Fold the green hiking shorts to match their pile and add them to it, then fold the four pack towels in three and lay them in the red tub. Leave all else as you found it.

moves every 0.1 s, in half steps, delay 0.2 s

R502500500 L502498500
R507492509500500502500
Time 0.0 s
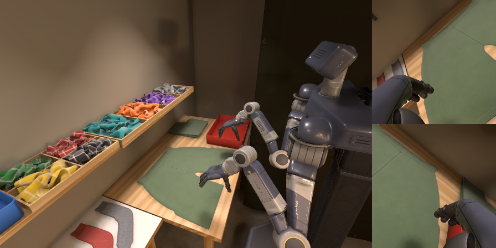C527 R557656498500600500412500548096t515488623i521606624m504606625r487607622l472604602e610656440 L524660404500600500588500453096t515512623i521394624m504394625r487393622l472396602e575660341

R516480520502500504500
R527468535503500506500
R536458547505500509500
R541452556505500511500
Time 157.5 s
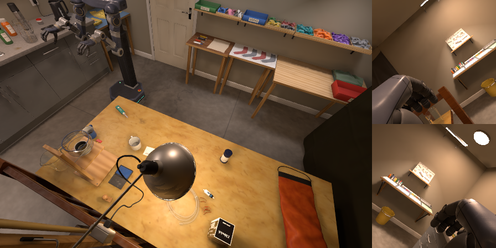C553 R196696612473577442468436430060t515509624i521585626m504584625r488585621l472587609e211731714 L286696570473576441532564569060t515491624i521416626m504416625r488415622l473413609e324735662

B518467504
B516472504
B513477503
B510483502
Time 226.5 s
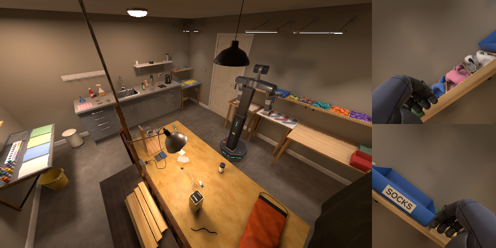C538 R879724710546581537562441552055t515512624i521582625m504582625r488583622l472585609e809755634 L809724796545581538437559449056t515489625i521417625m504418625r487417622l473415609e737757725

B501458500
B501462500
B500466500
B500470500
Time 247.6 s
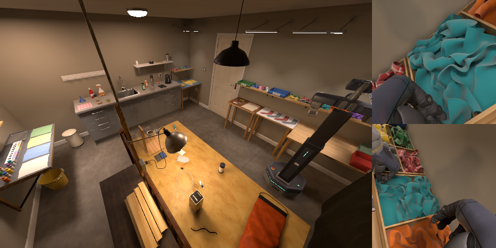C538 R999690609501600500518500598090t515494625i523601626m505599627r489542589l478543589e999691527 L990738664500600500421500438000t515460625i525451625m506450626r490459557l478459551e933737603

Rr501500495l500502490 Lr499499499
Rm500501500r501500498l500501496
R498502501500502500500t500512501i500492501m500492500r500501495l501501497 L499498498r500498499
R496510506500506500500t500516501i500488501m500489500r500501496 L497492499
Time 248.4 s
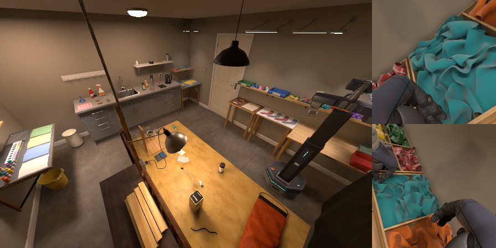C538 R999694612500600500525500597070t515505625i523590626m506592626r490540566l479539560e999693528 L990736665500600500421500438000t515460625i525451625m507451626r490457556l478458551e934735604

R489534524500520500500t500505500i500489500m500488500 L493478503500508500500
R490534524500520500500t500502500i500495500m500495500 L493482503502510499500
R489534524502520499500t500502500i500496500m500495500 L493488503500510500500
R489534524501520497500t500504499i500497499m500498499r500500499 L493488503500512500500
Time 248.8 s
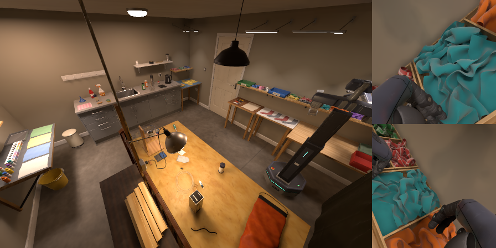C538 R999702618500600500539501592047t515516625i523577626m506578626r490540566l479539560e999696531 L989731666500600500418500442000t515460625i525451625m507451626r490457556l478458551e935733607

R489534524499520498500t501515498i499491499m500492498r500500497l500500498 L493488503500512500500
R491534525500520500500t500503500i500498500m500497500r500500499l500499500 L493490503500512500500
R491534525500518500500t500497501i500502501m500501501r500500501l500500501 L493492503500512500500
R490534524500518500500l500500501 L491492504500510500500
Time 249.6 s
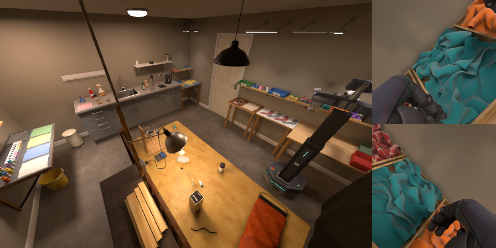C538 R999718631500600500565500576041t515519625i523575626m506575625r490540566l479539560e999701540 L986727668500600500410500457000t515460625i525451625m507451626r490457556l478458551e935729612

R490532524502518499500 L491496504500512500500
R492532521500518500500 L489496505500510500500
R494526516500516500500 L490496502500508500500
R494518511502510499500 L494498501500506500500
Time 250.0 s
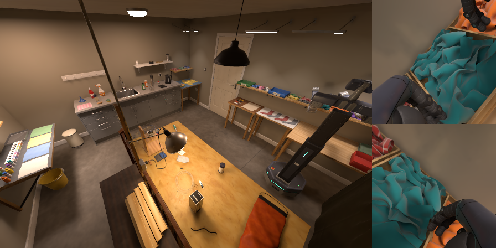C538 R999725636500600499575500566041t515519625i523575626m506575625r490540566l479539560e999700545 L984727670500600499406500465000t515460625i525451625m507451626r490457556l478458551e934728614

R496510506502506499500 L496498500502504499500
R497504499
hold
hold
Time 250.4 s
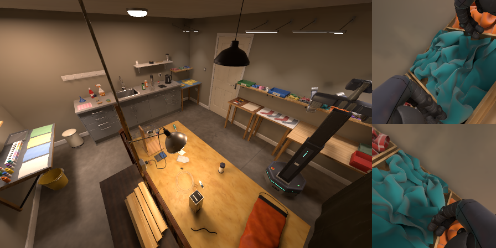C538 R999728639500600500579500562041t515519625i523575626m506575625r490540566l479539560e999701547 L983727671500600500405500468000t515460625i525451625m507451626r490457556l478458551e934728615

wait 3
L500498496
hold
hold
R500498496
hold
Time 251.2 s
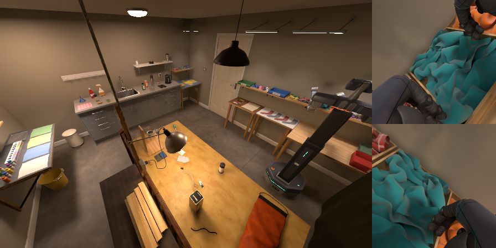C538 R999728639500600500579500562041t515519625i523575626m506575625r490540566l479539560e999701547 L983727671500600500405500468000t515460625i525451625m507451626r490457556l478458551e934728615

Rt500506500i500494500m500496500
R498500494t500514500i500486500m500488500
R497502493i500486499m500488500
R496504491t500512499i500492499m500488500
R496504491t500505500i500494500m500495500
R493506490t500504500m500495500
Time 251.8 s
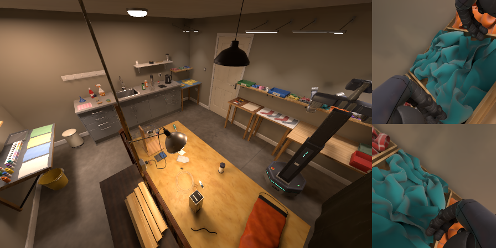C538 R999729638500600500579500562016t515531625i523561625m506564625r490540566l479539560e999702546 L983727671500600500405500468000t515460625i525451625m507451626r490457556l478458551e934728615

R493506490t501509497i500495498m500496498r500500499l500500499 L500498496
R493506490t500501500i500499500m500498500r499500500l501500500
R493506490i500501500r499500500
R495506489r500500501
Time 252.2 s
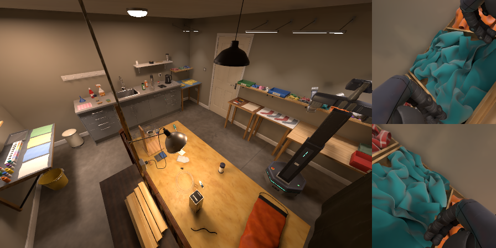C538 R999730637500600500579500562002t516539623i523556625m506557624r490540566l479539559e999703545 L983727670500600500405500468000t515460625i525451625m507451626r490457556l478458551e934728615

R496506491
R495504493
R495504493
R498508494
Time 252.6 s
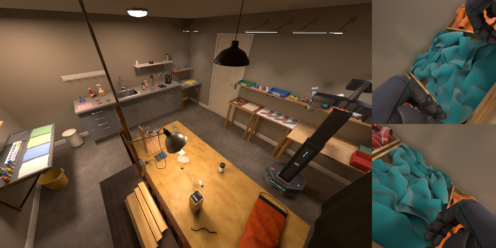C538 R999732636500600500579500562006t515536625i523558625m506558625r490540567l479539560e999705544 L983727670500600500405500468000t515460625i525451625m507451626r490457556l478458551e934728615

R500512496
R500518496
R498522496
R498520496
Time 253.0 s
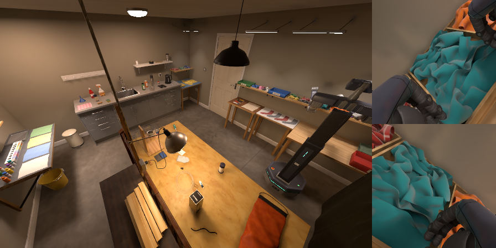C538 R999734635500600500579500562006t515536625i523558625m506558625r490540567l479539560e999707543 L983727670500600500405500468000t515460625i525451625m507451626r490457556l478458551e934728615

R498516496
hold
hold
hold
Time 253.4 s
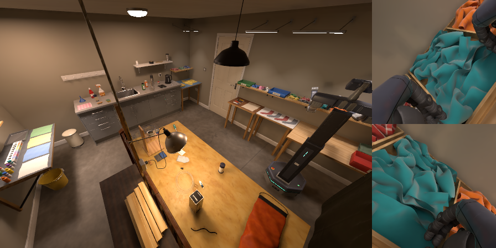C538 R999739635500600500579500562006t515536625i523558625m506558625r490540567l479539560e999709543 L983727670500600500405500468000t515460625i525451625m507451626r490457556l478458551e934728615

R501498497501500497500t500492500i500508500m500508500
R504498498502500495500
R504500500m500506500
R504500500
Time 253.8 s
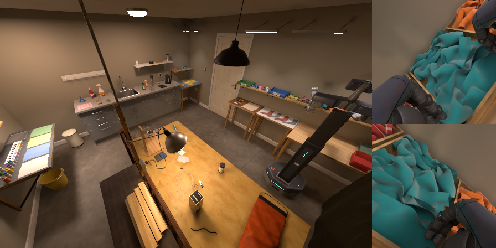C538 R999739635502600501579498562017t515531625i523563625m506564625r490540567l479539560e999709543 L983727670500600500405500468000t515460625i525451625m507451626r490457556l478458551e934728615

R504498500 L498498496
R504500500
R502502499
R501502497
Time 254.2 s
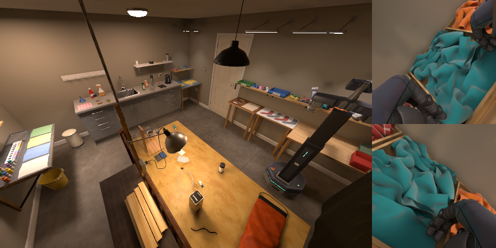C538 R999739636503600501579498562022t515529625i523565625m506565625r490540567l479539560e999708543 L983727670500600500405500468000t515460625i525451625m507451626r490457556l478458551e934728615

R501504497
R500504496
R498502496
hold
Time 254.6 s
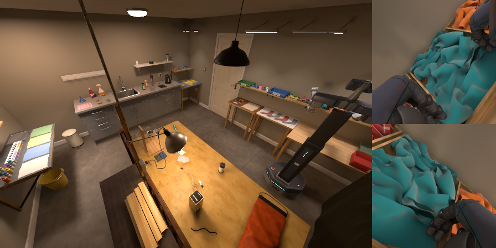C538 R999740637503600501579497562022t515529625i523565625m506565625r490540567l479539560e999709543 L983727670500600500405500468000t515460625i525451625m507451626r490457556l478458551e934728615

hold
R498500496
R498502496
hold
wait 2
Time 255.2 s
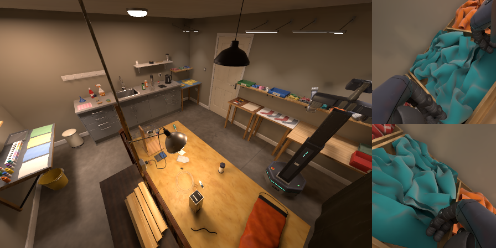C538 R999741637503600501579497562022t515529625i523565625m506565625r490540567l479539560e999709543 L983727670500600500405500468000t515460625i525451625m507451626r490457556l478458551e934728615

Rt500505500i500496500m500496500
R498500494t500506500m500495500
R497500493t500506500i500495500m500495500
R497500493t500506500i500495500m500495500
R496500495t500505500i500495500m500495500
R496500495t500506500i500495500m500495500
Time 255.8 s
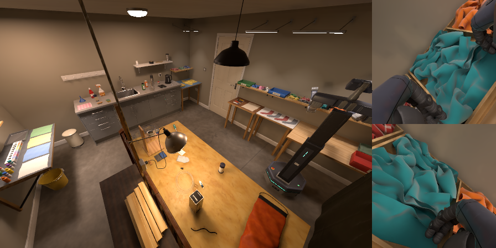C538 R999741636503600501579497562011t515534625i523561625m506560625r490540567l479539560e999709542 L983727670500600500405500468000t515460625i525451625m507451626r490457556l478458551e934728615

R496500495t500506500i500495500m500494500
R498500494t500506500i500495500m500494500
R498500494t500507500i500494500m500494500
Rt500507499i500494499m500494499
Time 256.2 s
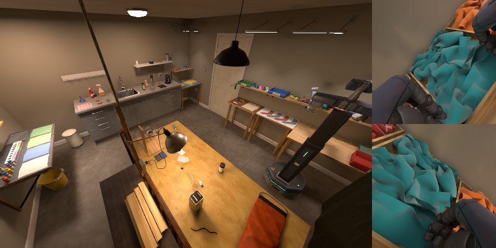C538 R999741636503600501579497562000t515540625i524555626m506554626r490540567l479539560e999710542 L983727670500600500405500468000t515460625i525451625m507451626r490457556l478458551e934728615

Ri500494498m500497499
Rt502521492i497489496m499490495r500500498l500500499
Rt505536483i494483493m497483490r500500497l500500497
Rt507546472i492478488m496478485r500500497
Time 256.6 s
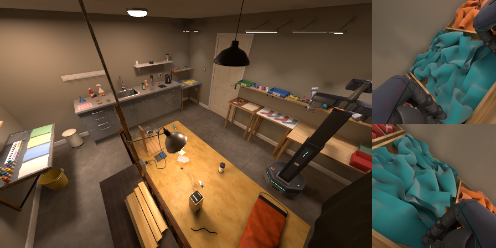C538 R999741636503600501579497562000t515543626i525550625m507550626r490540567l479539560e999710542 L983727670500600500405500468000t515460625i525451625m507451626r490457556l478458551e934728615

Rt506546472i492478488m496478485r500500497l501500497
Ri491480489m496479486r500500497
Rr500500497l501501498
Rr500500497l500500498
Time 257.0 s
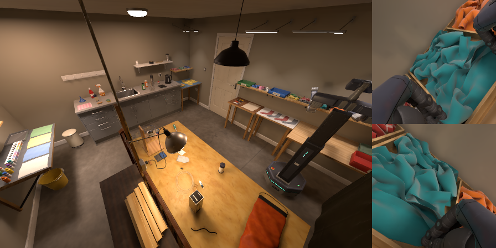C538 R999741636503600501579498562000t515548624i524548625m506547625r490540563l479539556e999710542 L983727670500600500405500468000t515460625i525451625m507451626r490457556l478458551e934728615

R498490496r500500497l500500498
R498480496l500500498
R499470498m497480486r500501498l500501498e505482502
R499466498r500501498e506478504
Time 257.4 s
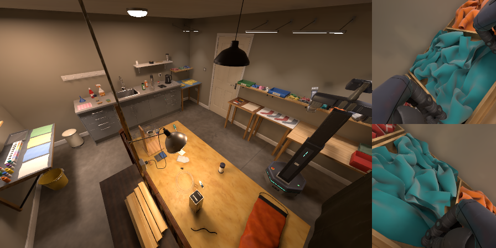C538 R999740636503600501579498562000t516549624i525548625m506546625r490540559l479539554e999709543 L983727670500600500405500468000t515460625i525451625m507451626r490457556l478458551e934728615

R500470496l500501499
R498478496t499494500i499502500m500504500r499502500l500501500
R498486496r500501504l500500503
Rr500500506l501499505
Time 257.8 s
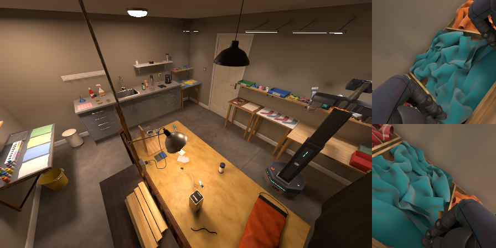C538 R999733636503600501579497562000t516549624i525548625m506546625r490541557l479541552e999705543 L983727670500600500405500468000t515460625i525451625m507451626r490457556l478458551e934728615

Rt502520490i496488495m499491495r500500501l501500501
Rt503527486i495486493m499489493r500500497l500501498
Rt503521490i496489495m500492495r500500498l500500498
R502500499t502509495i499496498m500498498r500500501l501499501
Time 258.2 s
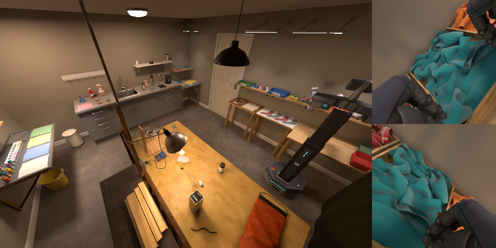C538 R999732636503600501579497562000t515548623i525550625m504547623r490541561l479540555e999705544 L983727670500600500405500468000t515460625i525451625m507451626r490457556l478458551e934728615

R505502502t500491499i501507500m500511501r500500503l501498503
R508502503t499478502i502516502m500518503r500500504l501498503
R509502505t499477502i502514501m500518503r500500504l500498503
R509502507i500509500m501511502r500500502l500500502
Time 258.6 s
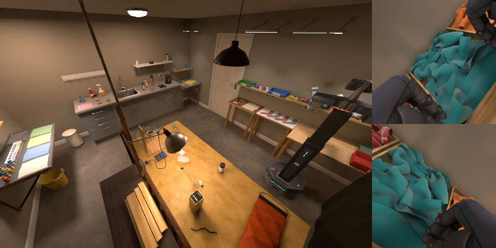C538 R999733636503600501579498562000t516547621i525554625m505551623r490541561l479539555e999705544 L983727670500600500405500468000t515460625i525451625m507451626r490457556l478458551e934728615

R509502507r500500502
R508502503t500499501l500501501
R505502502i499500500l500500501
R502506499r500499501l500500501
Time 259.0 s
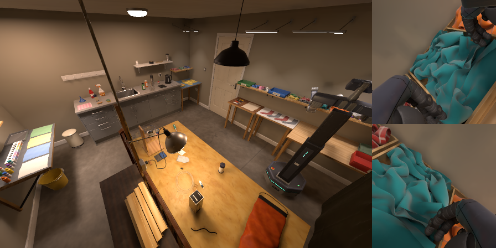C538 R999734639503600501579498562025t514526623i525567626m506567626r490541565l479539558e999704545 L983727670500600500405500468000t515460625i525451625m507451626r490457556l478458551e934728615

R501512497m500499499l500500501
R500520496t501501500m501499499
R498522496
R498520496
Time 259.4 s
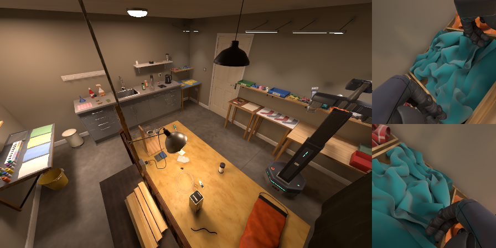C538 R999736639503600501579497562024t514527624i524566626m506566625r490540566l479539559e999705545 L983727670500600500405500468000t515460625i525451625m507451626r490457556l478458551e934728615

R498516496
hold
hold
hold
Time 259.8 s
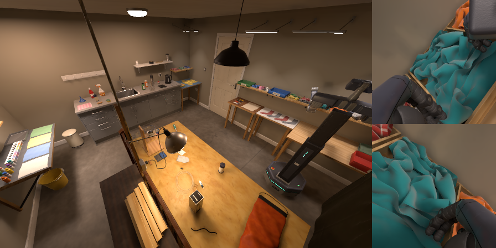C538 R999741639503600501579498562024t515527624i524566626m507566625r490540566l479539559e999707545 L983727670500600500405500468000t515460625i525451625m507451626r490457556l478458551e934728615

R498500494t500504500i499493499m500496500
hold
R498498494t500504500i500494500m500495500
R498500494t500504500i500496500m500495500
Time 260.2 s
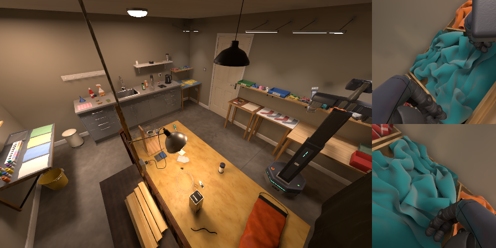C538 R999740639503600501579497562017t515530624i524561625m507563625r490540566l479539559e999707544 L983727670500600500405500468000t515460625i525451625m507451626r490457556l478458551e934728615

R498500494t500504500i500495500m500495500
R498500494t500504500i500494500m500495500
R497500493t500505500i500495500m500495500
Rt500505500i500494500m500495500
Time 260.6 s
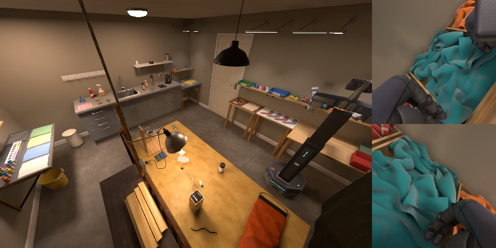C538 R999740639503600501579497562008t515534624i524556626m507557625r490540566l479539559e999707544 L983727670500600500405500468000t515460625i525451625m507451626r490457556l478458551e934728615

R498500494t500506500i500494499m500495500
Rt499507500i500493499m499494500
Rt499508499m499493499
Rt500506499i499499500m500497499
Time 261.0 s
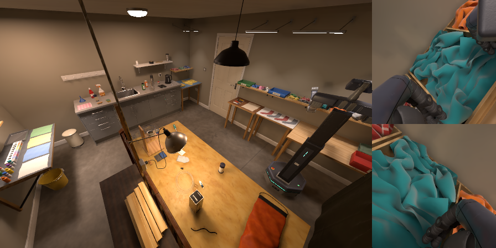C538 R999740638503600501579497562001t515536626i524550625m507554626r490540566l479539559e999708544 L983727670500600500405500468000t515460625i525451625m507451626r490457556l478458551e934728615

R499502498t502522492i497492497m499489494r500500499l500500499
Rt504538482i494485493m498482489r500500497l501500497
Rt506544472i493480489m497478485
Rt506540474m498482488r500500497l501501497
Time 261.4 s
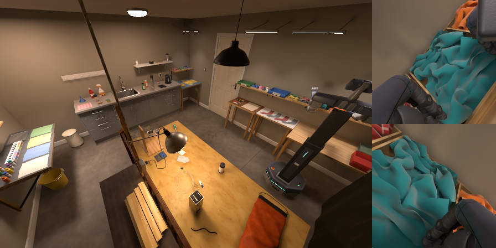C538 R999740638503600501579498562000t515544624i525548625m506547624r490540565l479539558e999708544 L983727670500600500405500468000t515460625i525451625m507451626r490457556l478458551e934728615

Rt506538475m498483489r500500497l501500497
Rl500500498
Rr500500498l500500498
R500492496502500499500t504528484i496489494m499491493r499500500l500501500
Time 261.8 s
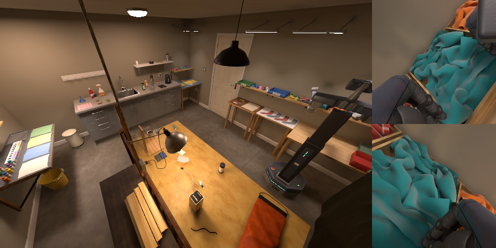C538 R999740638503600501579497562000t515546623i524547624m506546623r491540561l480539555e999708544 L983727670500600500405500468000t515460625i525451625m507451626r490457556l478458551e934728615

R500484496t501503497i500506501m500507500r500500502l500500502
R500478496502500499500t500482501i502519502m501519502r500500502l500500505
R500478496501500497500t500478502i503516500m500517502r500500502
R500484496t499480502m501515502r500500502
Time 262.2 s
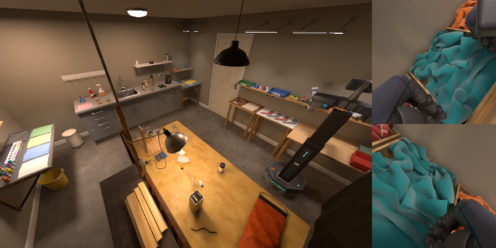C538 R999738638503600502579497562000t516545622i523556626m506553623r491540562l479539556e999707544 L983727670500600500405500468000t515460625i525451625m507451626r490457556l478458551e934728615

R499494498502500499500i500505499m500507501r500500502l500500502
R499498498r500500502
hold
R501498497r500500501
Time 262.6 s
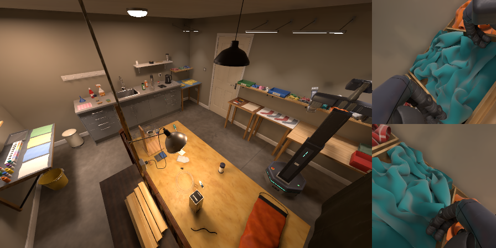C538 R999736639504600502579495562027t515525624i524568626m506568625r491540565l479539560e999707544 L983727670500600500405500468000t515460625i525451625m507451626r490457556l478458551e934728615

R501498497
hold
hold
R500504496
R500510496
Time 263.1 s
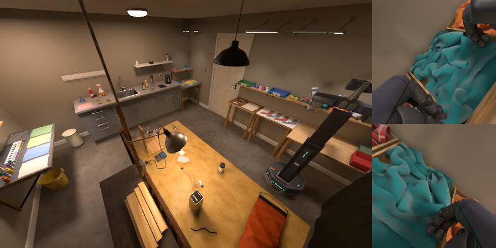C538 R999736639504600502579495562028t515525624i524568625m506568625r491540565l479539560e999706544 L983727670500600500405500468000t515460625i525451625m507451626r490457556l478458551e934728615

R500514496
R498518496
R498518496
R498514496
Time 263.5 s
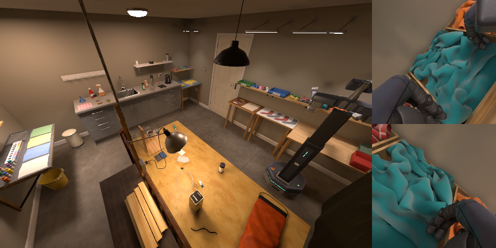C538 R999739639504600502579495562028t515525624i524568625m506568625r491540565l479539560e999708544 L983727670500600500405500468000t515460625i525451625m507451626r490457556l478458551e934728615

hold
R500506496
hold
Rt501500501
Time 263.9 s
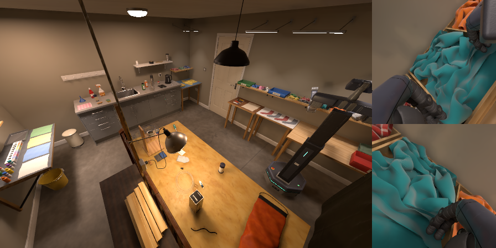C538 R999741639504600503578495562028t515525624i524568625m506568625r491540565l479539560e999709544 L983727670500600500405500468000t515460625i525451625m507451626r490457556l478458551e934728615

Rt500502501i500496500m500496500
Rt500504501i500495500m500495500
R498506494t500505500i500495500m500495500e504498498
R497508493t500506500i500494500m500495500
R497508493t501506500i500494500m500495500
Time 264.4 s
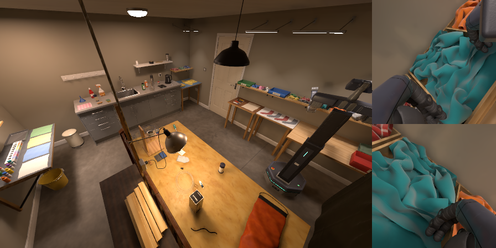C538 R999740638504600503578495562021t514527625i524563626m506564625r491540565l479539560e999708543 L983727670501600500405500468000t515460625i525451625m507451626r490457556l478458551e934728615

R497506493t501506500i500494500m500495500
R497506493t501506500i500494500m500494500
R497506493t500506500i500494500m500494500
R497506493t500506500i499494500m500494500
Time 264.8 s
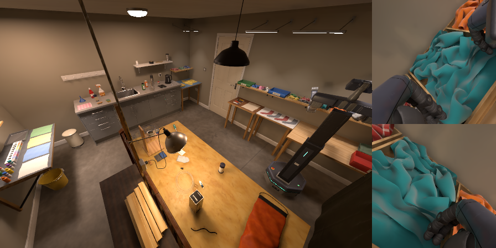C538 R999740638504600503578495562009t515533625i524556626m506558626r491540565l479539560e999709543 L983727670500600500405500468000t515460625i525451625m507451626r490457556l478458551e934728615

R495506493t500507499i499493499m500494499
R494508492t500508499i499493498m500494499
Rt500508499m500498499
Rt500508499
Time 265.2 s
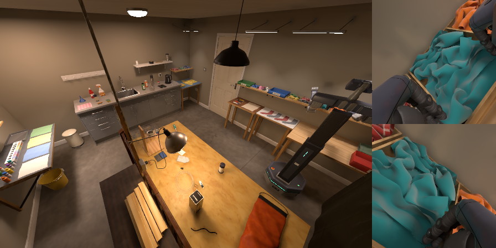C538 R999740637504600503579495562000t515538625i524549625m507553626r491540565l479539560e999709542 L983727670500600500405500468000t515460625i525451625m507451626r490457556l478458551e934728615

Rt500508499
Rt500510497m499495498l500500499
Rt502524489i496490496m499487494r500501498l500500498
Rt505538477i494482491m498480488r500500497l501500497
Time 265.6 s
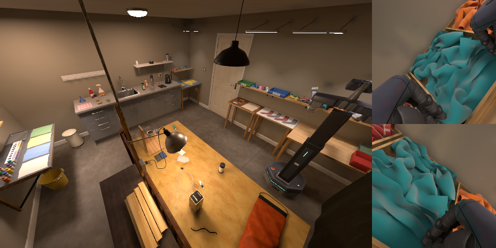C538 R999740637504600503578495562000t515541626i524549625m506554626r491540565l479539560e999709542 L983727670500600500405500468000t515460625i525451625m507451626r490457556l478458551e934728615

Rt506541473i493478488m498480487
Rt507537475m498483489r500500497l501501497
Rr500500497
Rl500500498
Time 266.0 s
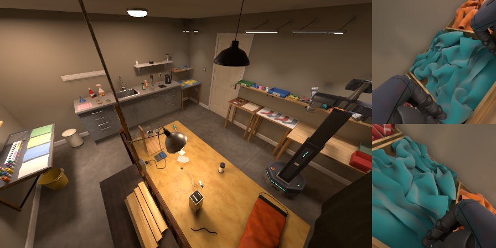C538 R999741637504600503579495562000t514547623i523547624m506548623r491540562l479540557e999709542 L983727670500600500405500468000t515460625i525451625m507451626r490457556l478458551e934728615

R498502494r499500497l500500498
R497494493l500500498 L500496496
R495482489r500501497l500501498 L499492494
R496466484r500501498l500501498 L499488494
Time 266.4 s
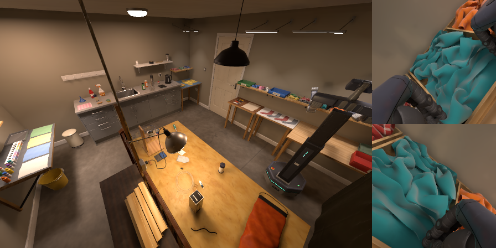C538 R999740637504600503579495562000t514547623i523546624m505548623r490540559l479540554e999709542 L983727670500600500405500468000t515460625i525451625m507451626r490457556l478458551e934728615

R495454483i494481490l500501498 L499486492
R495456483r500501499 L497488493
R495466487r500502499l500501499 L497490493
R496482491t503516493i498494497m500494497r500502500l500500501
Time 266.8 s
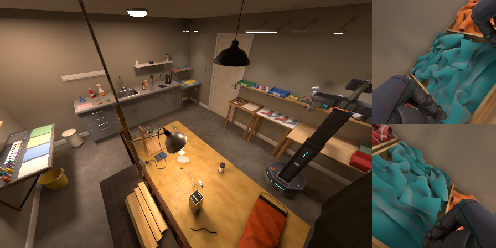C538 R999732634504600503579495562000t514547623i523547625m505548623r490541557l478541551e999707542 L983724670500600500405500468000t515460625i525451625m507451626r490457556l478458551e934727615

R498492496r499500502 L501496497
hold
Rt503515492i498492496m499494497r500501498l500501498
Rt503513493i498493497m499495498r500501498
